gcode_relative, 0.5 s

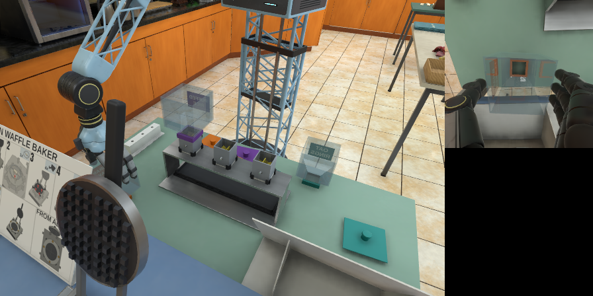R 914 99 154, -1 0 -100, -19 98 0, 134, tips 0 -79 176, 30 80 179, 0 78 178, -30 79 178. Camera 1123 800 732, -58 -54 -61, -69 72 2

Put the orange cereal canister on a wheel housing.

G91 G1 X0.5 Y0.4 Z-1.0 A0.0 B0.0 C0.0 S123.3
M100 (thumb) 0.0 -1.8 -1.9
M100 (index) 0.0 -2.6 -1.1
M100 (middle) 0.0 -2.0 -0.7
M100 (ring) 0.0 -1.5 -0.7
